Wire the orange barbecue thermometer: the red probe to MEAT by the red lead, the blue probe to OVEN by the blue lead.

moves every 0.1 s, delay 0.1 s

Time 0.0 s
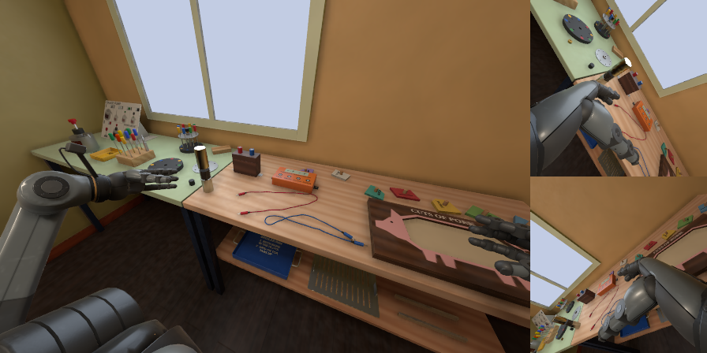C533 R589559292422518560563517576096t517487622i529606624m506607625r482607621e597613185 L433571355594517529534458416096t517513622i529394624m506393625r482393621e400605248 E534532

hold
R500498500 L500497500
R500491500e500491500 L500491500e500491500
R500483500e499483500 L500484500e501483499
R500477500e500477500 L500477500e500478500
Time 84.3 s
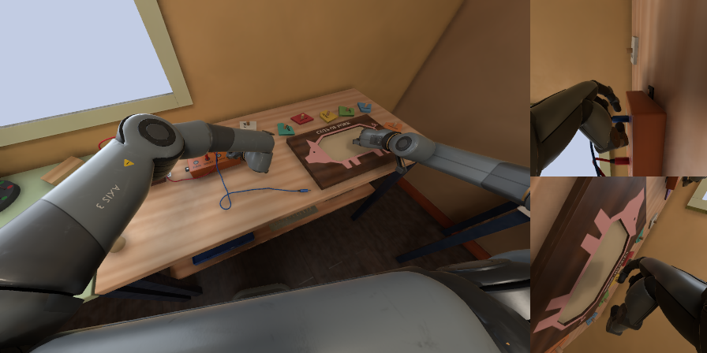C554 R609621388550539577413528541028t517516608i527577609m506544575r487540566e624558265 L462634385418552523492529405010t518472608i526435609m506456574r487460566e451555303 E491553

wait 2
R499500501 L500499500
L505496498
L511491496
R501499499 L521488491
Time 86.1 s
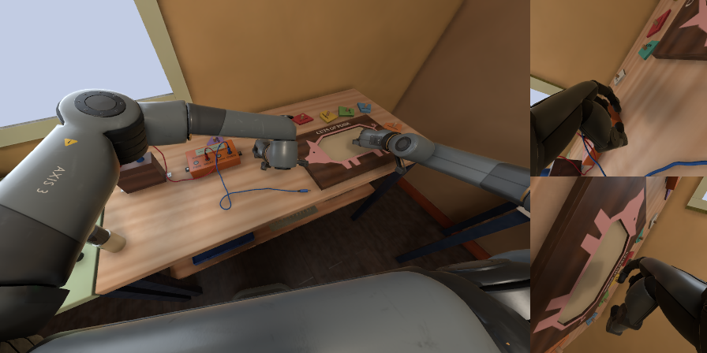C554 R609621389550539577413528541028t517516608i527577609m506544575r487540566e624558265 L499628359472595513515518403009t517471608i526436609m506456575r487460567e439545304 E491553

L526506477497498475500e481514497
L525507478497498475500e481517496
L525509478497498476500
L525511478497498476500
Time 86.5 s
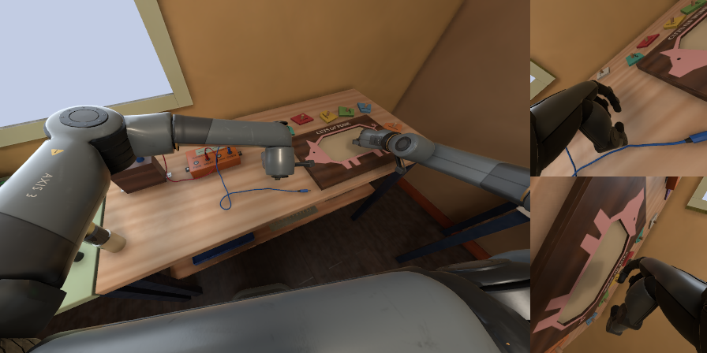C554 R609621389550539577413528541028t517516608i527577609m506544575r487540566e624558265 L512630349509599508523506403009t517471608i526436609m506456575r487460567e431552303 E491553

L525512479497498475500
L525515481498498475500
L524517483498498476500
L519517488498499480500
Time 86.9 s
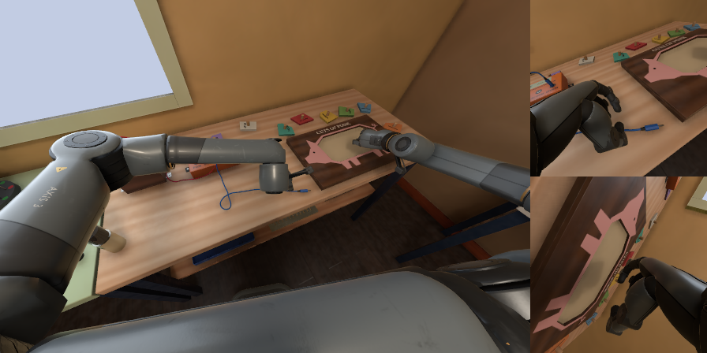C554 R609621389550539577413528541028t517516608i527577609m506544575r487540566e624558265 L524635340544590505525493404009t517471608i526436609m506456575r487460567e426562300 E491553

L513514494498499485500
L506508499499499492500
L502503500
hold
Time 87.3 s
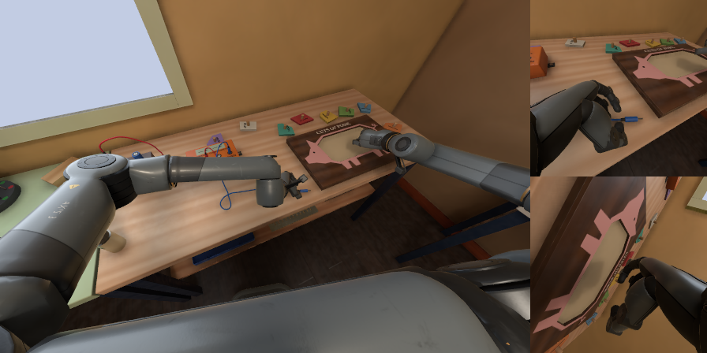C554 R609621389550539577413528541028t517516608i527577609m506544575r487540566e624558265 L531641336563578503524484404009t517471608i526436609m506456575r487460567e424571297 E491553

hold
L504501502500500506500
L510504505499499511500
L516509507499498516500
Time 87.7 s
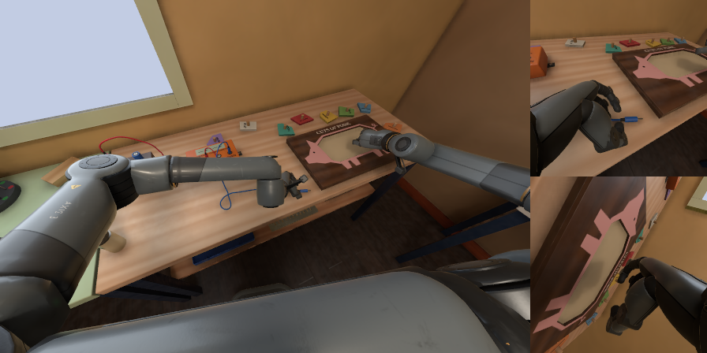C554 R609621389550539577413528541028t517516608i527577609m506544575r487540566e624558265 L532641337561580503525485404009t517471608i526436609m506456575r487460567e426571298 E491553

L518513508499498519500
L514513505499499518500
L507512502499499514500
L501511501500499507500
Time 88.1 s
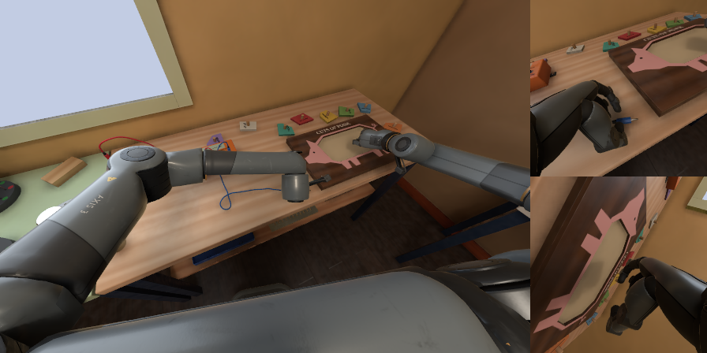C554 R609621388550539577413528541028t517516608i527577609m506544575r487540566e623558265 L537646340539592503530491405009t517471608i526436609m506456575r487460567e443569301 E491553

L499511500
R498499500 L498510500
L499508500500500500500
L500505500
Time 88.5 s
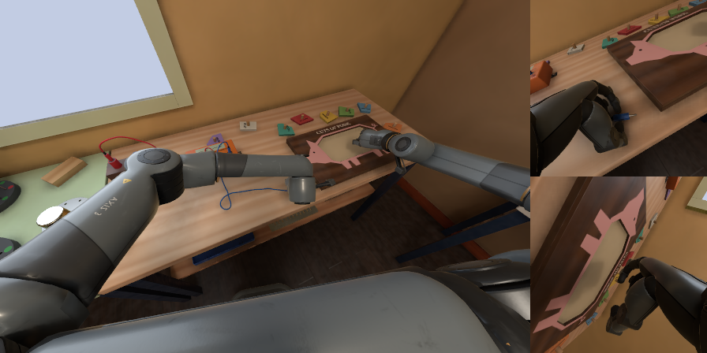C554 R609621389550539577413528541028t517516608i527577609m506544575r487540566e624558265 L538651340533594504532493405009t517471608i526436609m506456575r487460567e448571300 E491553

R501500500
L501503499
Li500501500r500500499
Lt501497499i500503499m500500497r500500497
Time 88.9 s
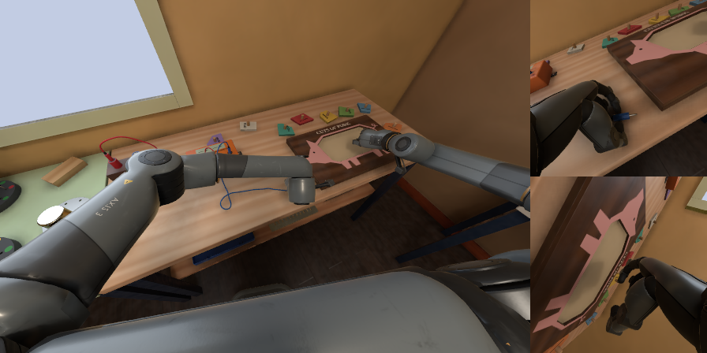C554 R609621389550539577413528541028t517516608i527577609m506544575r487540566e624558265 L538652341533594504532493405008t517471607i526436608m506456575r487460567e448571300 E491553

hold
Lm500500497r500500497
Li500502500m500500497r500500497
L500502499m500500497r500500497
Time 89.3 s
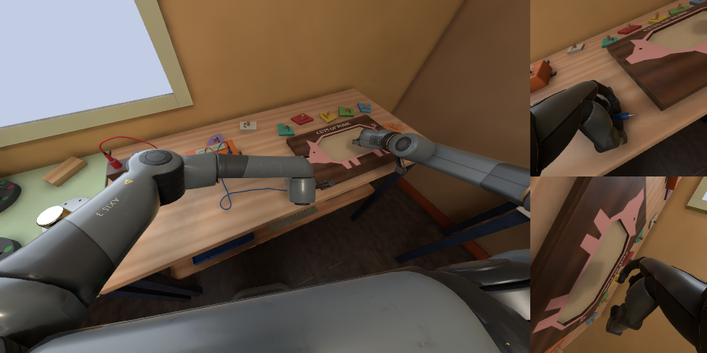C554 R609621389550539577413528541028t517516608i527577609m506544575r487540566e624558265 L538652340533594504532493405005t518469606i525439607m506456572r487460564e448571300 E491553

Lt500499500m500500497r500500497
Li500501501m500500497r500500497
Lt500498501i500501501m500500497r500499498
Lt500498500m500500497
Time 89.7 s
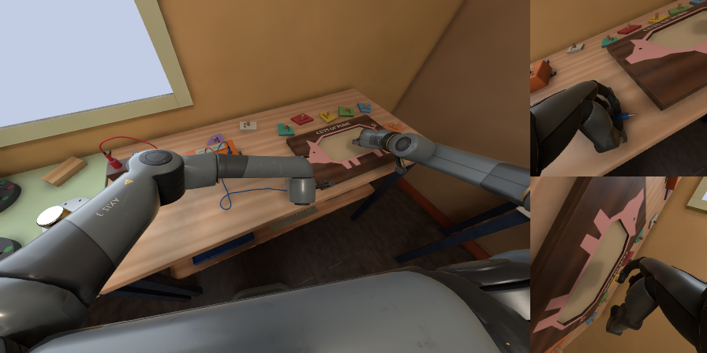C554 R609621389550539577413528541028t517516608i527577609m506544575r487540566e624558265 L538652340533594504532493405003t518468606i525440607m506456568r487460560e448571300 E491553

Lt500498500i500502500r500499499
L500499499t500495498i500505498
L500495499t500492497i499508497r500499499
L494490501t501493498i500506498m500499499r500499499
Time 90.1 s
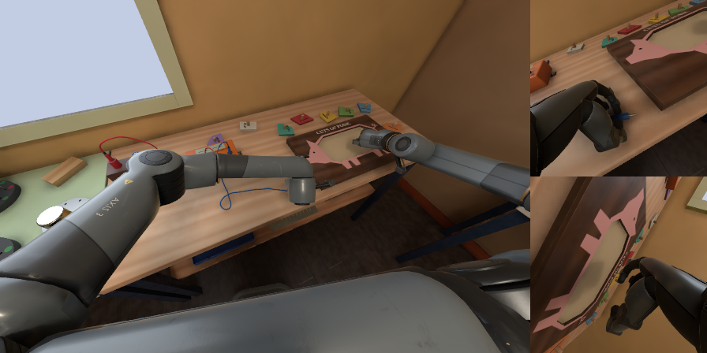C554 R609621389550539577413528541028t517516608i527577609m506544575r487540566e624558265 L538652340533594504532493405001t518466606i525442607m506456565r487458558e448571300 E491553

L486486502t501496499i500504499m500499498r500499498
L471477503500500503500t501498500i500502500
R498500500 L456468504500500507500e465476504
L447465506499500512500t501496498i500504498
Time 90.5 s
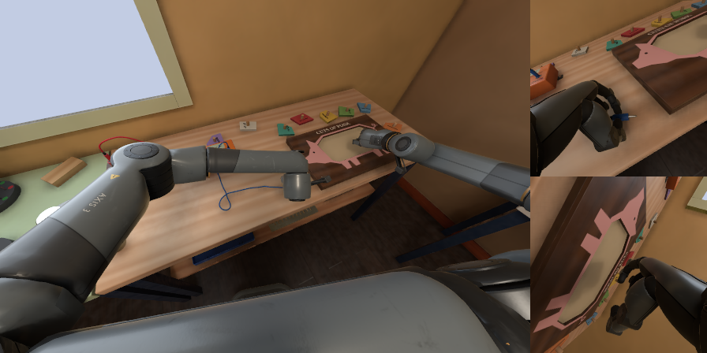C554 R609621389550539577413528541028t517516608i527577609m506544575r487540566e624558265 L531646341531595504532493405000t517465607i525442608m506455564r486457557e441566301 E491553

L444468506499500515500t501495498
L443469506499500517500t501494497i499506497
R502500499 L443471506499500517500t501493497i499507496
L443472506499500517500t502492497
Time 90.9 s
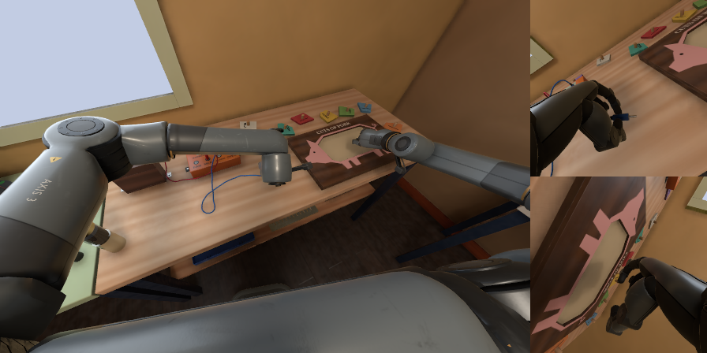C554 R609621389550539577413528541028t517516608i527577609m506544575r487540566e624557265 L507631343512599504533500406000t517465607i525443608m506455563r486457556e427553301 E491553

L442473506499500517500t502491496i499507496
L441474506499500518500t502490496i499509496
L441475507499500518500
L441476507499500517500i499509495
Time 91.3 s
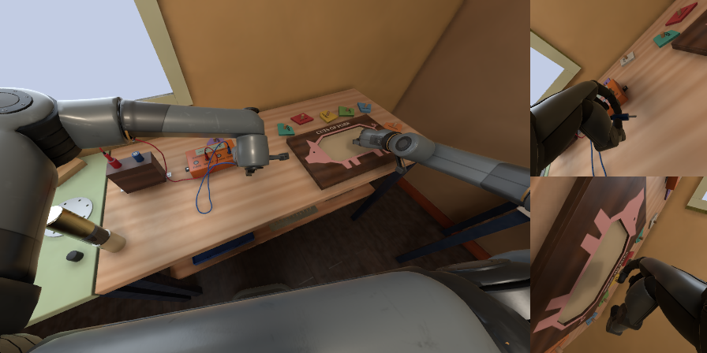C554 R609621389550539577413528541028t517516608i527577609m506544575r487540566e624558265 L482620346487599503532507406000t517464607i525443608m506455563r486457556e416540297 E491553

L441476506499500517500
L441477506499499517500
L442478506499499517500
L441478507499500517500t503491496i499508495
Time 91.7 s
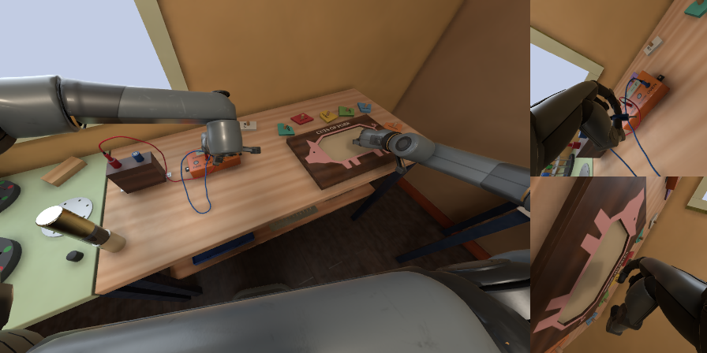C554 R609621389550539577413528541028t517516608i527577609m506544575r487540566e624558265 L455609349463593502530514406000t516464607i525443608m506455563r486457556e406530290 E491553

L440479507499500517500t503492497i499508496
L440480506499500517500t503491496
L440480507500500517500t503490496i499509495
L440481507500500517500
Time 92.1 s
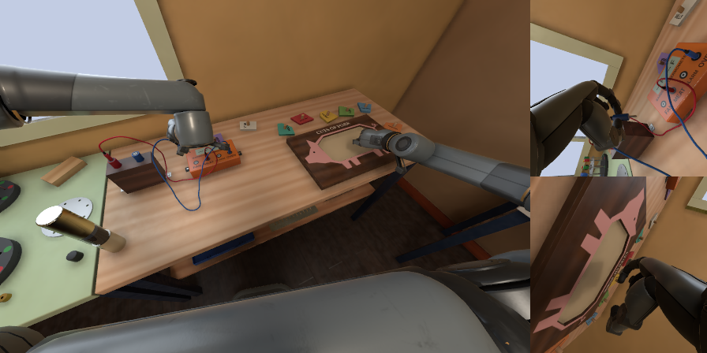C554 R609621389550539577413528541028t517516608i527577609m506544575r487540566e624558265 L429600352441581501526520405000t517465607i525443608m506455563r486457556e398524282 E491553

L440481506500500517500
L439483506499500516500
L440485507500500516500
L449491505500499514500
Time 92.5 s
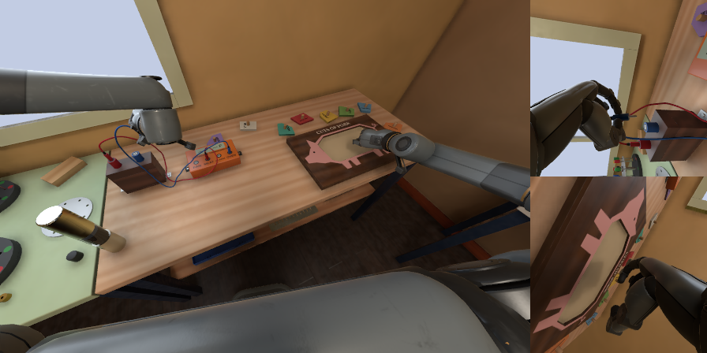C554 R609621389550539577413528541028t517516608i527577609m506544575r487540566e624558265 L402591355423564500520525405000t517464607i525443608m506455563r486457556e392520273 E491553

L462497504500500511500
L479500502500500507500t503491496
L493501501500500503500t502495498i499506497
Lt502496498i499505497
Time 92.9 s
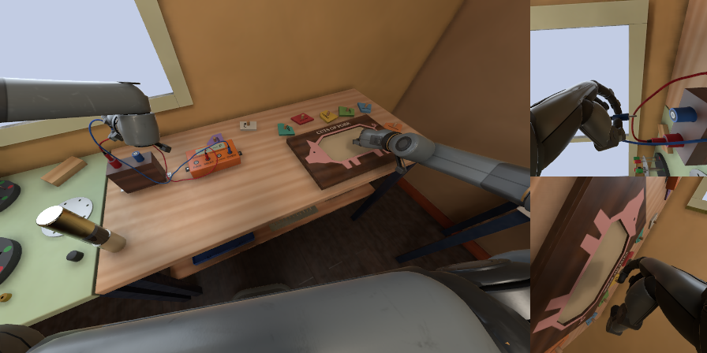C554 R609621388550539577413528541028t517516608i527577609m506544575r487540566e624558265 L385588357414551500517528405000t517464607i525443608m506455563r486457556e390521270 E491553

Li500504497
hold
Li500504498
hold
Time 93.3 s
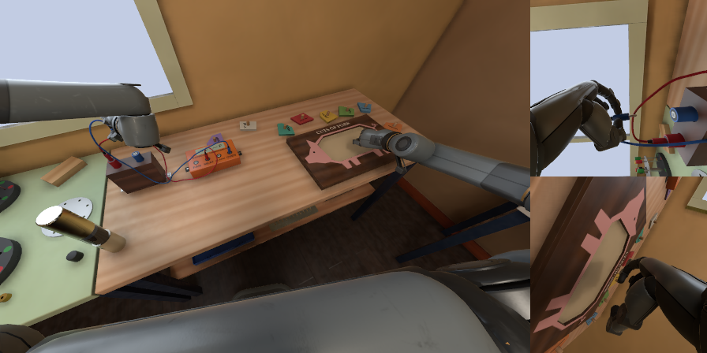C554 R609621389550539577413528541028t517516608i527577609m506544575r487540566e624558265 L384588357413550500516528405000t518465607i525443608m506455563r486457556e389521270 E491553

hold
hold
hold
L499512498501500501500
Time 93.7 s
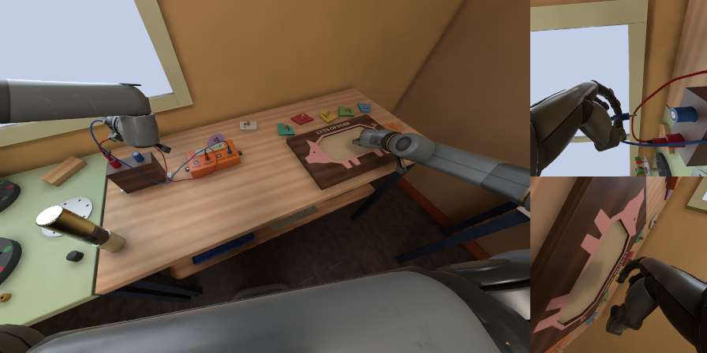C554 R609621388550539577413528541028t517516608i527577609m506544575r487540566e624558265 L385588357413550500516528405000t518465607i525443608m506455563r486457556e389521270 E491553

L498524497502500501500
L498528498
L499525499
L499519499t500496498
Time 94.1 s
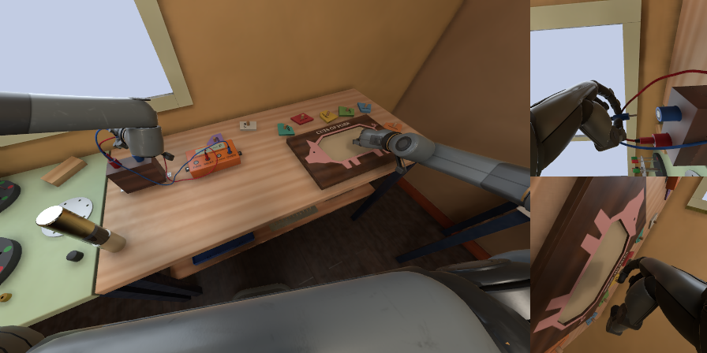C554 R609621389550539577413528541028t517516608i527577609m506544575r487540566e624558265 L384596357413550501516530406000t518465607i525443608m506455563r486457556e390524273 E491553

L499513499
L499506499
hold
hold
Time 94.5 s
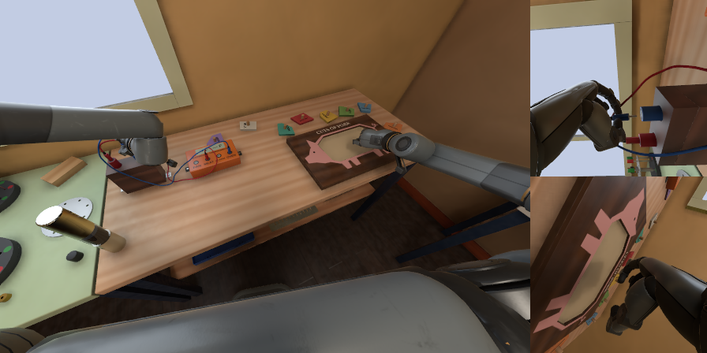C554 R609621388550539577413528541028t517516608i527577609m506544575r487540566e624558265 L384602357413549501516530406000t517465607i525443608m506455563r486457556e391527275 E491553

L500502501502500500500
L501505502504500500500
L502507501
L502507500
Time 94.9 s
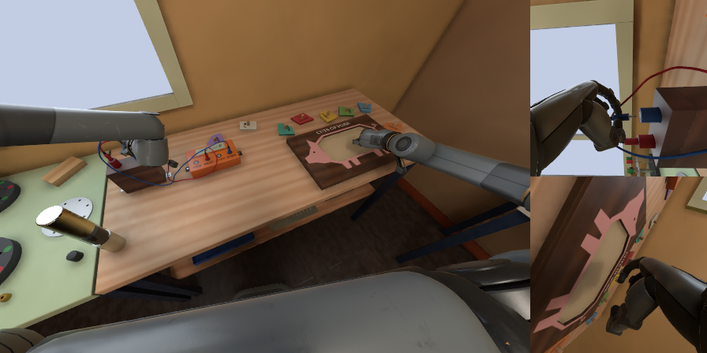C554 R609621389550539577413528541028t517516608i527577609m506544575r487540566e624558265 L384603357413549502516533407000t517465607i525443608m506455563r486457556e391528276 E491553

L503505499
L504503499
L506502500
L505502500
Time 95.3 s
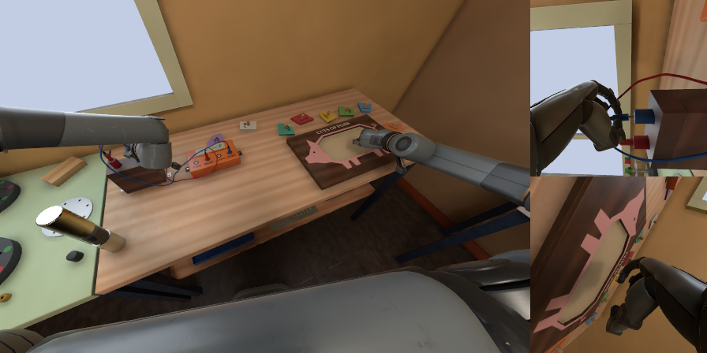C554 R609621389550539577413528541028t517516608i527577609m506544575r487540566e624558265 L385605357413549503516533407000t517465607i525443608m506455563r486457556e392529277 E491553

L503501500t502495498i500505498
L501501500i500504498
Li500505498
hold
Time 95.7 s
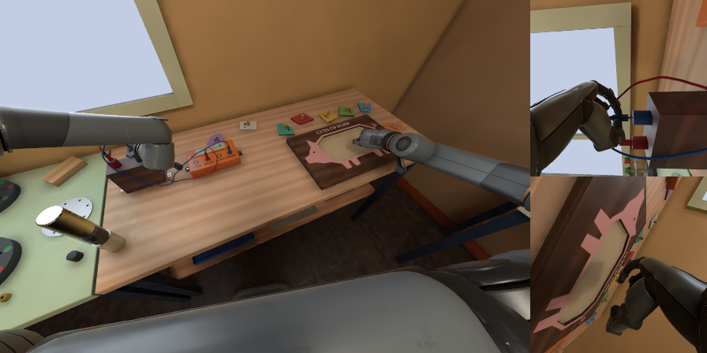C554 R609621389550539577413528541028t517516608i527577609m506544575r487540566e624558265 L387606357413549503516533407000t516465607i525443609m506455563r486457556e392530278 E491553

L500501500t502493497i499507496
L500504500500500498500
L499508500500500496500t502492497i499508496
L499510499500500496500t502490496i499509495
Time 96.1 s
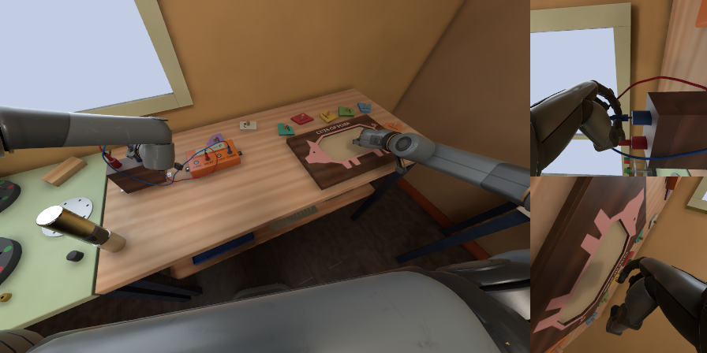C554 R609621389550539577413528541028t517516608i527577609m506544575r487540566e624558265 L387607357414550503516533407000t516465607i525443609m506455563r486457556e392530278 E491553

L499512497500500497500t503488495i499511494
L499513497500500498500t504487494i499513493
L499513497t505486493i499514491
L499512497t506485493i499516490
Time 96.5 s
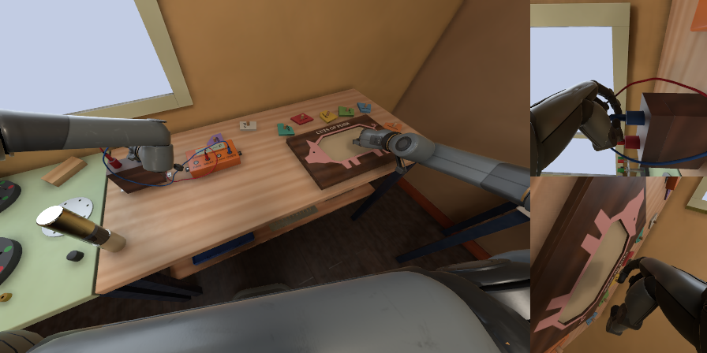C554 R609621389550539577413528541028t517516608i527577609m506544575r487540566e624558265 L386609357416554503518534408000t514463606i525442609m506455563r486457556e391531278 E491553

hold
R498500502 L498510497t507486493
Li499517489
hold
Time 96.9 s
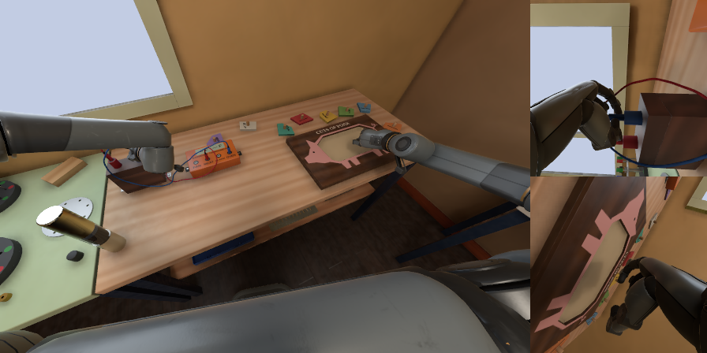C554 R609621389550539577413528541028t517516608i527577609m506544575r487540566e623558266 L386610357416554504518534408000t513462606i525442609m506455563r486457556e391532278 E491553

R498499501 L498509498
L498505499
L499501500
L499499501
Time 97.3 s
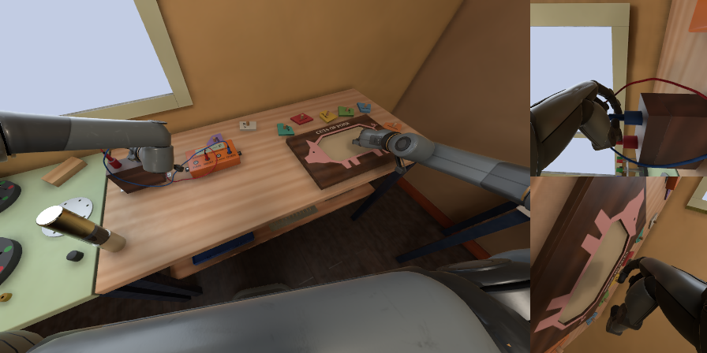C554 R608621389550539577413528541028t517516608i527577609m506544575r487540566e623557266 L386610357416554503518534408000t513462606i525442609m506455563r486457556e391531278 E491553

L499497501
hold
R501500499 L501498501t506488494i499514492
Lt505493497i499509495m500500499
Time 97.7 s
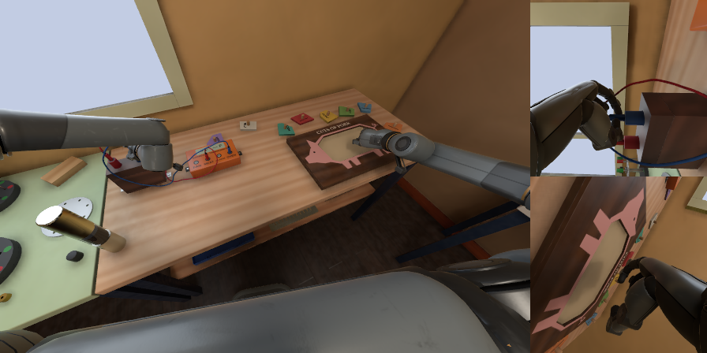C554 R609621389550539577413528541028t517516608i527577609m506544575r487540566e624557265 L386609357416554503518533407000t514462607i525443609m506455563r486457556e391531277 E491553

hold
hold
Lm500500501
R500500500 Lt504495498i499507496m500500502r500500501
L501501500t503505500i500496498m500501505r500501504
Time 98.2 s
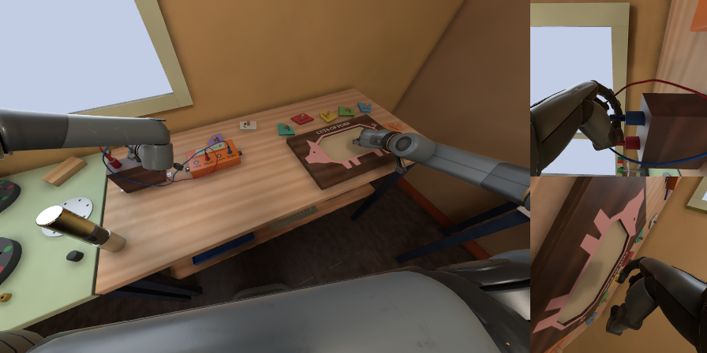C554 R609621388550539577413528541028t517516608i527577609m506544575r487540566e624558265 L386609357416554503518532407000t514463607i525443610m506455563r486457556e391531277 E491553

Lt501515501i501485500m500502508r500503507
L500501500t501517500i502482500m500500506r500501506
Lt501515500i501485500m500500506r500500506
Lm500500505r500500504
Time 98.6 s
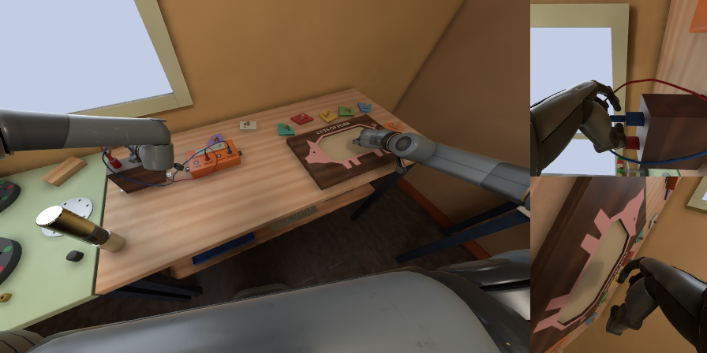C554 R609621389550539577413528541028t517516608i527577609m506544575r487540566e624558265 L387609357416554503518533407015t516476608i526430609m506457570r487460562e391531278 E491553

L505497499t501504500
L516492499
L532486497
L548481494
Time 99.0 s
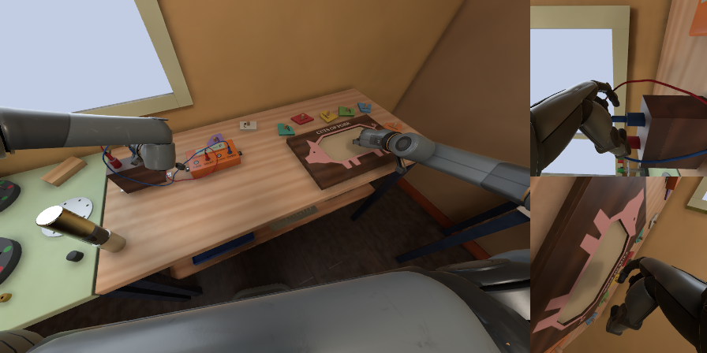C554 R609621389550539577413528541028t517516608i527577609m506544575r487540566e624558265 L390608357416554503518533407027t517484608i527423609m506457575r487460566e393530278 E491553

L558480488499502499500
L559481482499506497500
L558484475499510494500
L556488470499514493500
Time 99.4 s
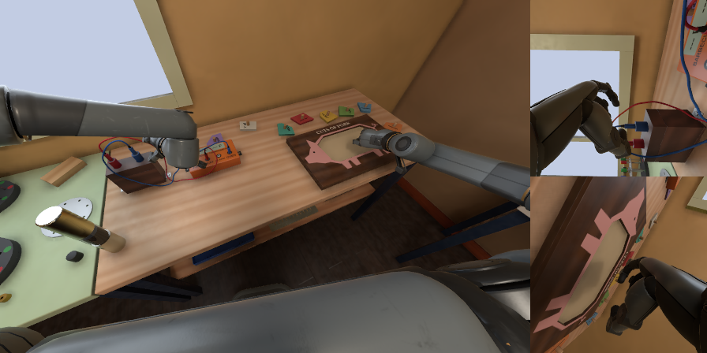C554 R609621388550539577413528541028t517516608i527577609m506544575r487540566e624558265 L412600352417556506514532406027t517484608i527423609m506457575r487460566e397526282 E491553

R498499500 L553491466498516492500
R499500500 L551494463498516491500
L545497466498515492500
L534499472499512494500
